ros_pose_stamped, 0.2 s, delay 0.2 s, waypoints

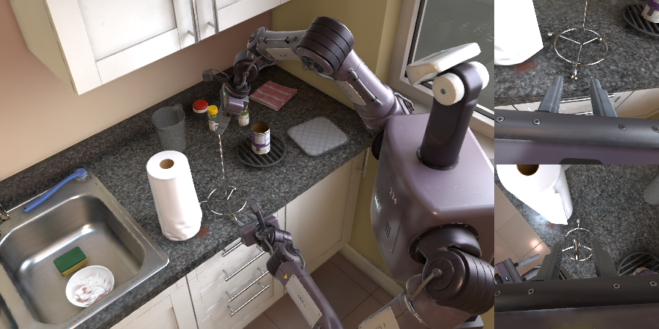R 491 -425 340, 42 2 -91, 3 -100 0, 40. L 436 -278 78, 36 -79 -50, -91 -42 0, 36. Camera 445 674 1235, -2 -72 -69, -100 7 -4
right_pose: {position: {x: 0.4911, y: -0.4246, z: 0.3401}, orientation: {x: -0.976, y: -0.015, z: -0.216, w: 0.004}}
right_gripper: {position: 0.0400}
left_pose: {position: {x: 0.4359, y: -0.2777, z: 0.0785}, orientation: {x: 0.730, y: -0.466, z: 0.421, w: 0.269}}
left_gripper: {position: 0.0361}

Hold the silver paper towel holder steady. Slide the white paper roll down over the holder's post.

right_pose: {position: {x: 0.5065, y: -0.4130, z: 0.3846}, orientation: {x: -0.972, y: -0.099, z: -0.211, w: 0.020}}
right_gripper: {position: 0.0700}
left_pose: {position: {x: 0.4356, y: -0.2773, z: 0.0787}, orientation: {x: 0.729, y: -0.467, z: 0.419, w: 0.275}}
